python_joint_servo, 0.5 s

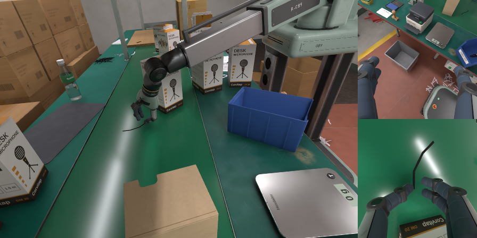R joints 73 75 260 -23 -61 60, 183 -885 780, -24 -35 -90, -51 -74 43, 13, tips 0 -16 146, 12 15 147, -12 15 147. L joints -6 104 9 33 -78 40, 549 -17 1102, 35 -58 -74, -84 -54 2, 126, tips 0 75 145, 12 -74 147, -12 -74 147. Torso joints 665. Camera 848 -739 1210, -83 0 -56, 5 100 -8
right.servo_j([1.273, 1.313, 0.260, -0.396, -1.062, 1.055])
right.gripper.move(0.013)
right.move_thumb(0.000, -0.016, 0.146)
right.move_index(0.012, 0.015, 0.147)
right.move_middle(-0.012, 0.015, 0.147)
left.servo_j([-0.108, 1.824, 0.009, 0.582, -1.354, 0.691])
left.gripper.move(0.126)
left.move_thumb(0.000, 0.075, 0.145)
left.move_index(0.012, -0.074, 0.147)
left.move_middle(-0.012, -0.074, 0.147)
torso.move(0.665)

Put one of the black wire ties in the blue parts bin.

right.servo_j([1.267, 1.296, 0.270, -0.414, -1.056, 1.102])
right.move_index(0.012, 0.014, 0.147)
right.move_middle(-0.012, 0.014, 0.147)
